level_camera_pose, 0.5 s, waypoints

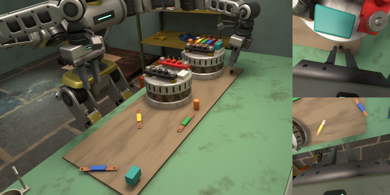R -191 306 620, 0 100 0, -60 0 -80, 30. L 319 429 940, -16 98 12, 60 0 80, 28. Base. Camera 1338, -5 52 85, 99 10 0
R452576405500600500440500420030 L580607485484598512560500580028 B500500500

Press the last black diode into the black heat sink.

L580611485485598512560500580028
